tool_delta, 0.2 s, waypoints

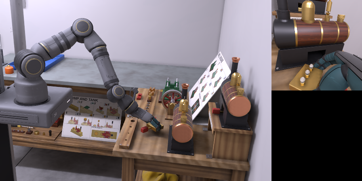R 100 602 1216, 47 79 41, 65 1 -76, 55, tips 13 5 104, 20 73 105, 5 73 105. Base. Camera 636, 1 34 94, 100 -4 0

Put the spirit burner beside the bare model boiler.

R498516496479500524485t501513500i500494500m500491499 B500500500
